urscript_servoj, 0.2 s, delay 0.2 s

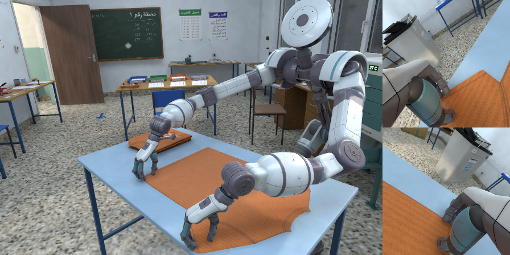R joints 98 28 -74 61 58 -51 22, 985 -150 21, -1 -1 -100, 97 26 -1, 37, tips 22 29 153, 30 86 155, 6 86 155. L joints 82 32 -35 59 51 -61 -8, 971 349 22, 0 1 -100, -96 28 0, 37, tips 22 -29 153, 30 -87 155, 6 -86 155. Torso joints 402. Base. Camera 1302 953 666, -43 -84 -34, -88 47 -4
servoj([1.7150, 0.4815, -1.2962, 1.0725, 1.0082, -0.8962, 0.3809]) # right
rq_move(176) # right
set_thumb([0.022, 0.029, 0.153]) # right
set_index([0.030, 0.086, 0.155]) # right
set_middle([0.006, 0.086, 0.155]) # right
servoj([1.4317, 0.5505, -0.6139, 1.0375, 0.8896, -1.0622, -0.1482]) # left
rq_move(175) # left
set_thumb([0.022, -0.029, 0.153]) # left
set_index([0.030, -0.087, 0.155]) # left
set_middle([0.006, -0.086, 0.155]) # left
set_torso([0.402])
set_base([0.000, 0.000, 0.0000])

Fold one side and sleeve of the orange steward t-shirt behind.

servoj([1.7072, 0.4925, -1.2967, 1.0918, 1.0014, -0.8975, 0.3914]) # right
rq_move(208) # right
set_thumb([0.021, 0.037, 0.153]) # right
set_index([0.030, 0.078, 0.155]) # right
set_middle([0.006, 0.078, 0.154]) # right
servoj([1.4171, 0.5597, -0.6113, 1.0556, 0.8894, -1.0615, -0.1425]) # left
rq_move(210) # left
set_thumb([0.021, -0.036, 0.153]) # left
set_index([0.030, -0.078, 0.155]) # left
set_middle([0.006, -0.076, 0.155]) # left
